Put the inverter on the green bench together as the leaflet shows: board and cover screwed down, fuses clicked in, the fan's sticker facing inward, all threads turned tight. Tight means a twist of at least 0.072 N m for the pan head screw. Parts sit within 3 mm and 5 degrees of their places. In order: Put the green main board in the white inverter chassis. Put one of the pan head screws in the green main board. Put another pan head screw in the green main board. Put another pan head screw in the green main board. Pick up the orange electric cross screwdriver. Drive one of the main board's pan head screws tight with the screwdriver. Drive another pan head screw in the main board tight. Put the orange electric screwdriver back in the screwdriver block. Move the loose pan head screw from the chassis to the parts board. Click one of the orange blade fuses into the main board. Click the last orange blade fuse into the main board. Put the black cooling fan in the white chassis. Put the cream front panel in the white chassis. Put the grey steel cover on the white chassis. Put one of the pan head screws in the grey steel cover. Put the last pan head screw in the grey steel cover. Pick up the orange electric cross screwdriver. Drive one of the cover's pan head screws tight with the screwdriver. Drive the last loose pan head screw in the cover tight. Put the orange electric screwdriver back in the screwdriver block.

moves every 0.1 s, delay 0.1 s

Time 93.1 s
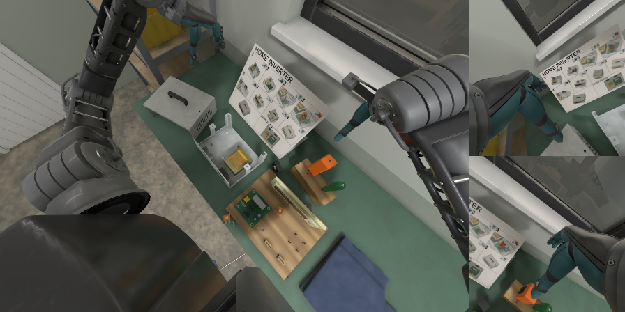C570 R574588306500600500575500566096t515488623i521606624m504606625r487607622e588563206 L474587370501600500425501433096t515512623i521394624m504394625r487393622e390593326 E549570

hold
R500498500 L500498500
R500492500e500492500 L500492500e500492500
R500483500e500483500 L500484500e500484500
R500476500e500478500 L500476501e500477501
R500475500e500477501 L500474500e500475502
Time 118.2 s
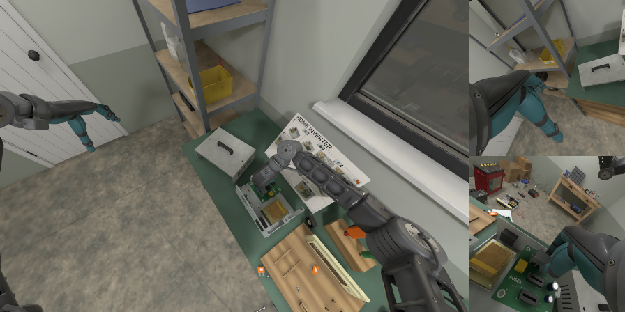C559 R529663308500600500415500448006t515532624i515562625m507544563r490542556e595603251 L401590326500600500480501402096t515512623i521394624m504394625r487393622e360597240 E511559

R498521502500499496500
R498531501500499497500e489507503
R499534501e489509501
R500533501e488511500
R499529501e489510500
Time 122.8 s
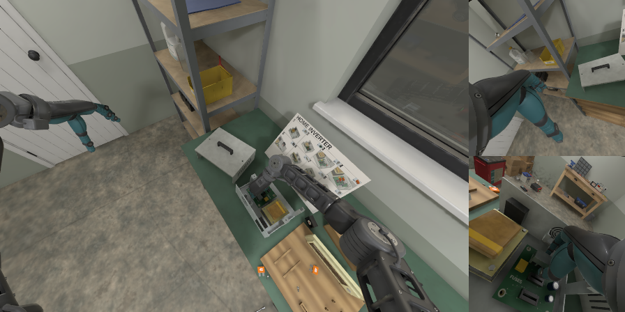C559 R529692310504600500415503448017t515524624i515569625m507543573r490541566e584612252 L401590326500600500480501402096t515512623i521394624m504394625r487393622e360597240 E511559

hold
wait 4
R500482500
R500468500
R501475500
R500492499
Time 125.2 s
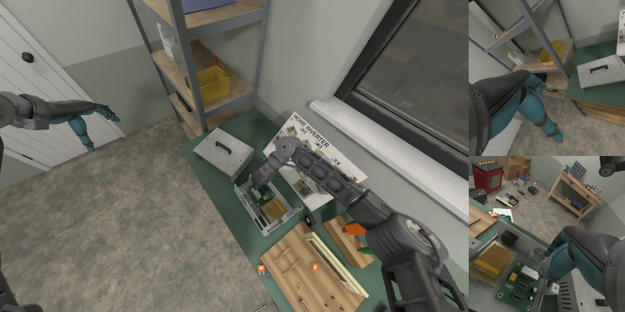C559 R527659308504600500414503449017t515524624i515569625m507544574r490541566e592600252 L399589325500600501480501402096t515512623i521394624m504394625r487393622e357596238 E511559

B479519450
B475522441
B471523434
B466523428
B463523423
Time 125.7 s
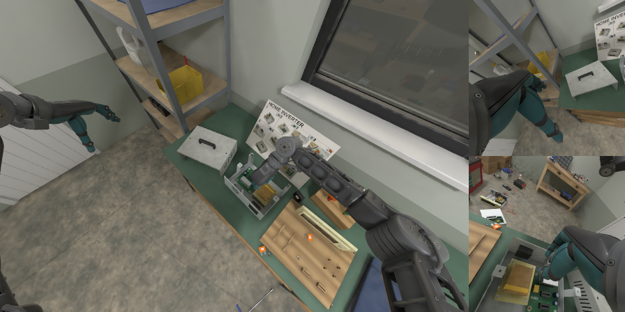C560 R530664309504600500413503450017t515524624i515569625m507544574r490541566e595605255 L403594328500600500478500402096t515512623i521394624m504394625r487393622e360601241 E511559

B461523421
R499500500 B459521421
B458517422
B460514425
B463511430
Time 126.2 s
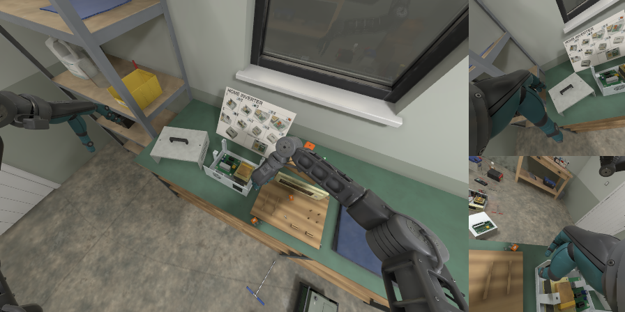C559 R534661306504600500413503451017t515524624i515569625m507544574r490541566e597602252 L406590326500600500477500403096t515512623i521394624m504394625r487393622e362597239 E511559

B466507437
B470505445
B475503455
B481501465
B488501477
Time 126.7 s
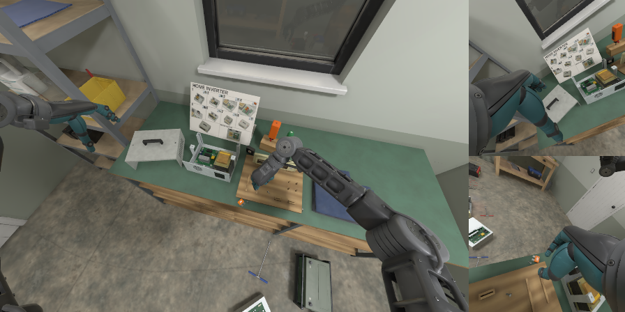C559 R525661310504600501415503447017t515524624i515569625m507544574r490541566e592602256 L397590324500600500482500402096t515512623i521394624m504394625r487393622e357597237 E511559

B494501489
hold
hold
hold
hold
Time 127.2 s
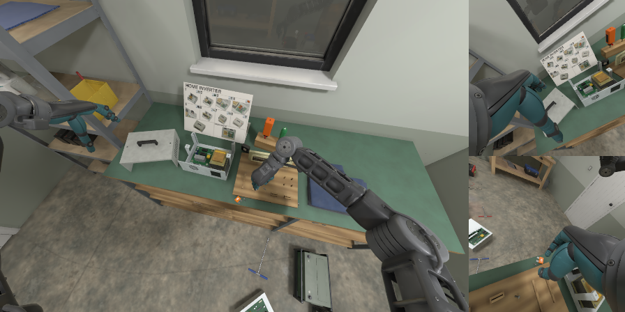C558 R530661311504600500415503448017t515524624i515569625m507544574r490541566e596602254 L402591326500600500481501402096t515512623i521394624m504394625r487393622e361598240 E511559

hold
hold
R504500504500504499500
R507500508500508498500
R512500513500513497500
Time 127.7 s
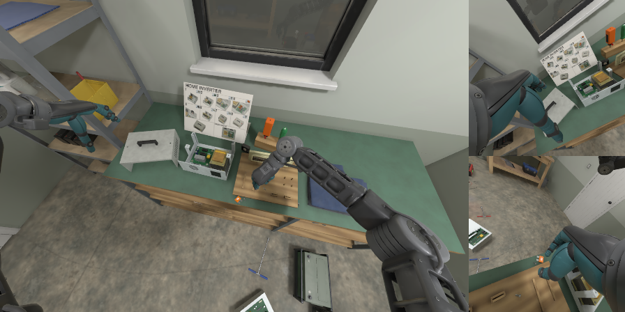C558 R531661312505600500413504451017t515524624i515569625m507544574r490541566e597602254 L402591326500600500481501402096t515512623i521394624m504394625r487393622e362598240 E511559

R514500516500516497500
R516500517499517497500
R516500517499517496500
R516500517500518496500
R515500517500518496500
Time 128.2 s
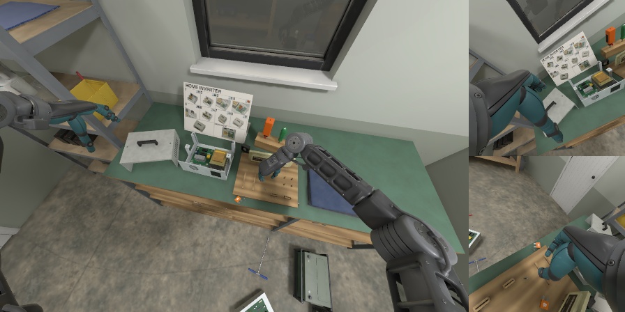C558 R539661321511599497403510478017t515524624i515569625m507544574r490541566e598601254 L402591326500600500481501402096t515512623i521394624m504394625r487393622e362598240 E511559

R516500517500517496500
R515500517500517496500
R515500517500517496500e503493501
R516500517500517496500
R516500517500517496500
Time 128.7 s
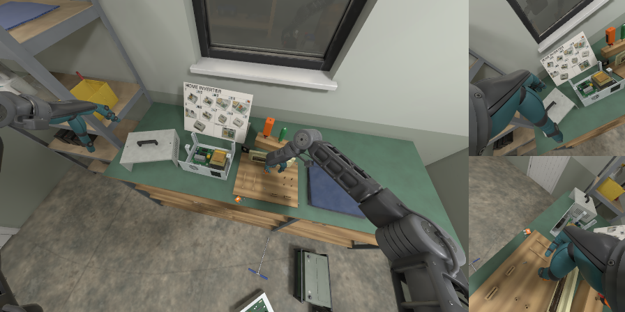C558 R548661330516598492402517510017t515524624i515569625m507544574r490541566e600599254 L402591326500600500481501402096t515512623i521394624m504394625r487393622e362598240 E511559

R516500517500518496500
R515500517500518496500
R516500517500517496500
R516500517500517497500
R516500517500517496500
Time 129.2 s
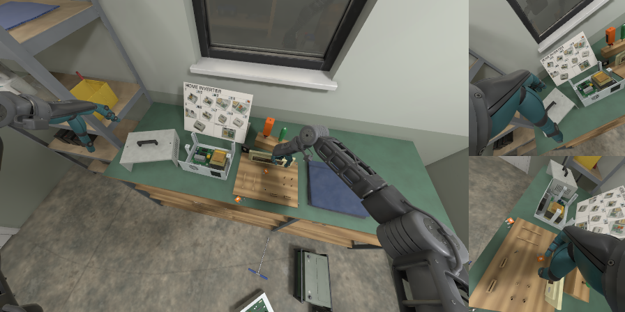C558 R556661338519597485412523540017t515524624i515569625m507544574r490541566e599596255 L402591326500600500481501402096t515512623i521394624m504394625r487393622e361598240 E511559

R515500518500517496500
R515500518500517496500
R516501517500517496500
R516500516500517496500
R513500514500514497500
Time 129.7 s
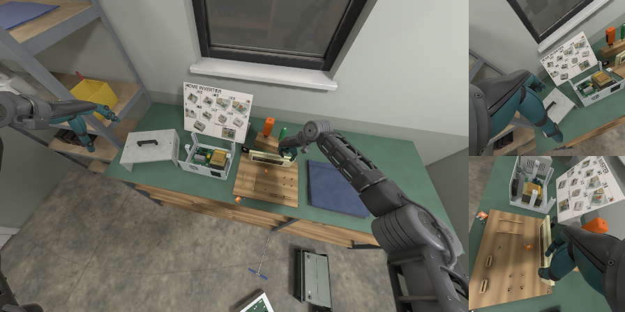C558 R565661347519596478431529566017t515524624i515569625m507544574r490541566e596594258 L402591326500600500481501402096t515512623i521394624m504394625r487393622e361598240 E511559

R510500511500510497500
R505500505500506498500
R502500502
hold
hold
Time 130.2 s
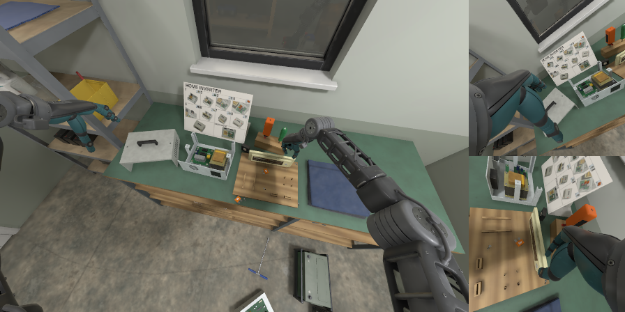C558 R569661351519595475441531574017t515524624i515569625m507544574r490541566e593593260 L402591326500600500481501402096t515512623i521394624m504394625r487393622e361598240 E511559

hold
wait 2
B502500495
B506500487
B511500477
R501499501 B516500468
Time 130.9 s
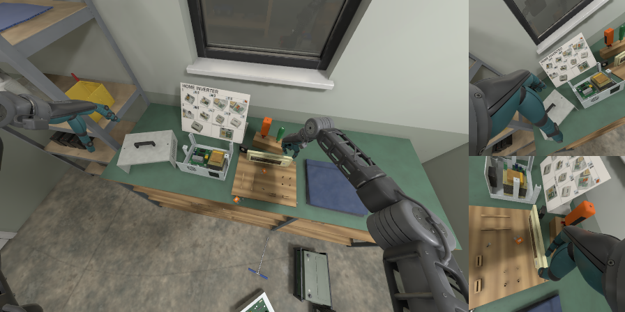C559 R570660352519595475441531574017t515524624i515569625m507544574r490541566e594592262 L404590328500600500481501402096t515512623i521394624m504394625r487393622e362596240 E511559

Re501496500 B520500459
B524501451
B527503443
B531504436
B534505431
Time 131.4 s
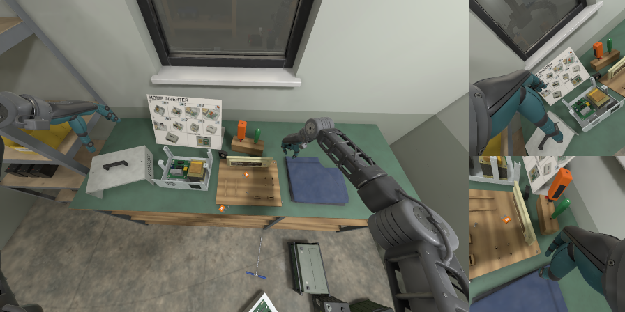C559 R572661351519595475442531575017t515524624i515569625m507544574r490541566e594592261 L405591329500600500479500402096t515512623i521394624m504394625r487393622e362597239 E511559

B537508426
B539511422
B540513419
B540516418
B539519417
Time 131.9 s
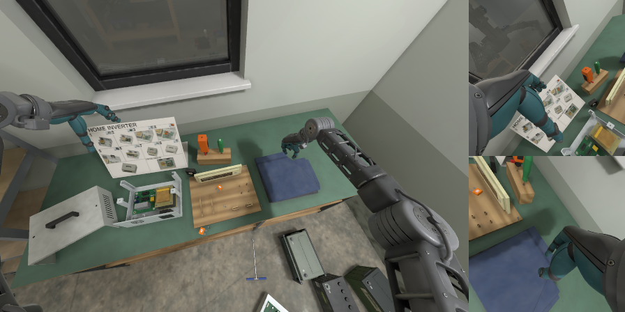C559 R572665351519595475443531576017t515524624i515569625m507544574r490541566e593596261 L405595332500600500478500403096t515512623i521394624m504394625r487393622e361601241 E511559

B538521418
B535522420
B532523423
B529524427
B525523432
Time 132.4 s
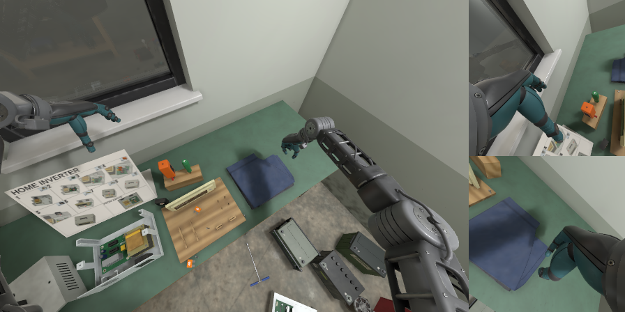C559 R570661351519595475443531576017t515524624i515569625m507544574r490541566e592592261 L403590331500600500479500402096t515512623i521394624m504394625r487393622e360597240 E511559

B521522438
B517520445
B514517453
B511514461
B508512470
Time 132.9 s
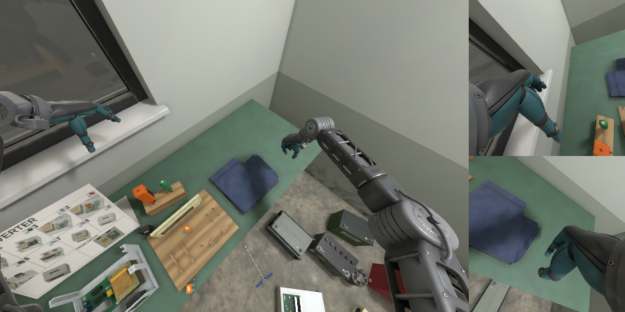C559 R568661349519595476442531575017t515524624i515569625m507544574r490541566e592593259 L401591327500600500480500402096t515512623i521394624m504394625r487393622e360598238 E511559

B505509479
B503504489
hold
hold
hold
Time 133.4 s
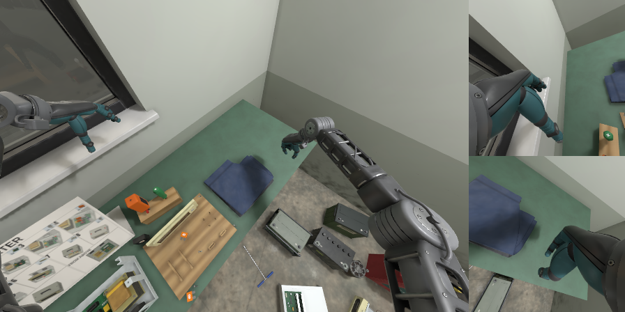C559 R569659348519595476441531575017t515524624i515569625m507544574r490541566e593590257 L402589324500600500480501402096t515512623i521394624m504394625r487393622e361595238 E511559

hold
hold
hold
hold
hold
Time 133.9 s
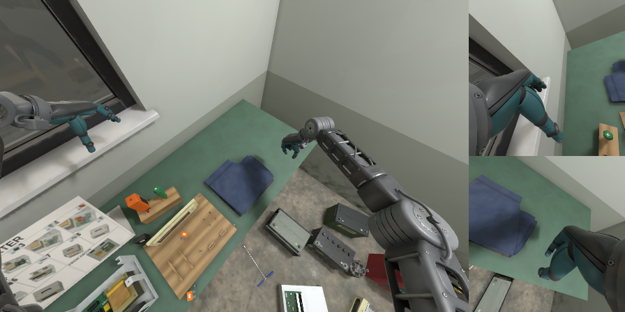C559 R569659348519595476441531575017t515524624i515569625m507544574r490541566e593590257 L402589324500600500480501402096t515512623i521394624m504394625r487393622e361596238 E511559

Li499500500m500507500r500502500
Li497500500m500533494r500520501
Li495500500m501555473r501551487
Li495500500m502550457r502562457
Lm502527461r502541448
Lr502514463
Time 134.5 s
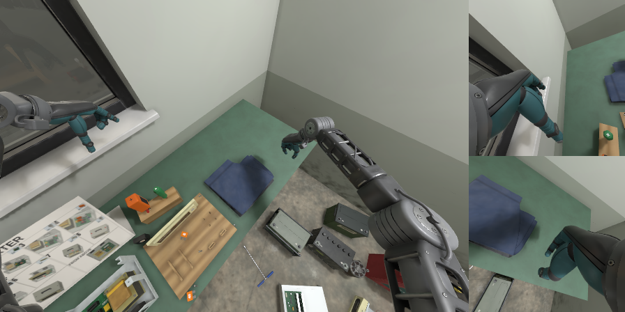C559 R569659348519595476441531575017t515524624i515569625m507544574r490541566e593590257 L402589324500600500480501402075t515512623i516395624m505448599r488446606e361596238 E511559

Lm500503492r501501487
Lm500501495r500500494
Lm500500496
hold
hold
